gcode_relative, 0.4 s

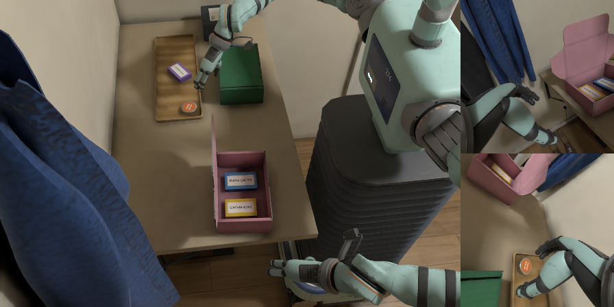R 487 -253 974, 12 -12 -99, 67 74 -1, 64, tips 13 1 105, 17 78 105, 3 77 105. L 357 362 1006, 5 -49 -87, -100 1 -5, 66, tips 13 0 105, 18 -79 106, 3 -78 105. Base. Camera 518 695 1881, -6 -59 -80, -99 11 -1

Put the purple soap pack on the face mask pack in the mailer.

T1 G91 G1 X51.2 Y-87.1 Z-12.3 A0.0 B-0.4 C-11.3 S64.1
T2 G91 G1 X0.0 Y0.0 Z0.0 A0.0 B0.0 C0.0 S66.1
